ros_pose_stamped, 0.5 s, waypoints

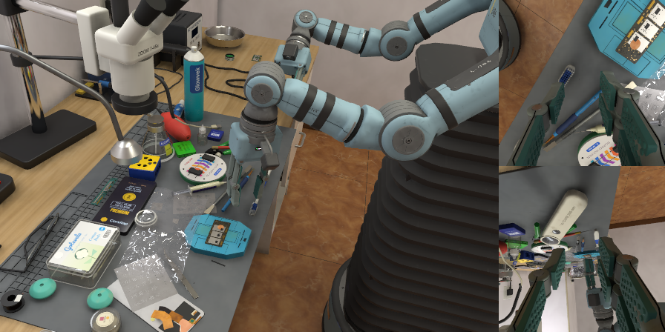R 501 -20 92, 5 81 -58, -99 13 10, 37. L 497 306 55, 6 0 -100, 82 56 5, 39. Camera 366 944 594, 16 -79 -59, -96 -25 8
right_pose: {position: {x: 0.5007, y: -0.0203, z: 0.0918}, orientation: {x: -0.568, y: 0.684, z: 0.332, w: 0.316}}
right_gripper: {position: 0.0369}
left_pose: {position: {x: 0.4972, y: 0.3062, z: 0.0547}, orientation: {x: 0.466, y: 0.884, z: 0.014, w: 0.028}}
left_gripper: {position: 0.0390}

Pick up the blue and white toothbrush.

right_pose: {position: {x: 0.5023, y: 0.0081, z: 0.1079}, orientation: {x: -0.594, y: 0.633, z: 0.341, w: 0.361}}
right_gripper: {position: 0.0328}
left_pose: {position: {x: 0.4817, y: 0.2578, z: 0.0544}, orientation: {x: 0.697, y: 0.717, z: 0.001, w: 0.004}}
left_gripper: {position: 0.0321}
